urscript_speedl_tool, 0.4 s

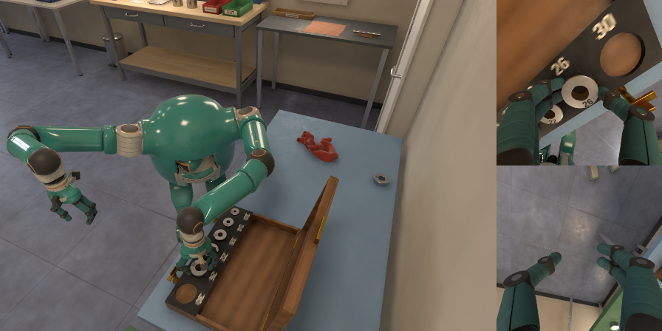R -534 767 603, 1 100 -1, 100 -1 -5, 53, tips 0 -36 145, 12 34 147, -12 35 146. L -151 869 490, 0 100 0, -92 0 -39, 48, tips 0 35 145, 12 -29 147, -12 -30 147. Base. Camera 931, 0 67 74, 100 0 0

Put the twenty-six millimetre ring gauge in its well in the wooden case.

speedl(in_tool([0.000, 0.000, 0.000, 0.00, 0.00, 0.00]), a=5) # right
rq_move(147) # right
set_thumb([0.000, 0.000, 0.000]) # right
set_index([0.000, 0.000, 0.000]) # right
set_middle([0.000, 0.000, 0.000]) # right
speedl(in_tool([0.001, 0.000, 0.017, 0.00, 0.00, 0.00]), a=5) # left
rq_move(190) # left
set_thumb([0.000, 0.000, 0.000]) # left
set_index([0.000, 0.000, 0.000]) # left
set_middle([0.000, 0.000, 0.000]) # left
set_base([0.000, 0.000, 0.000])
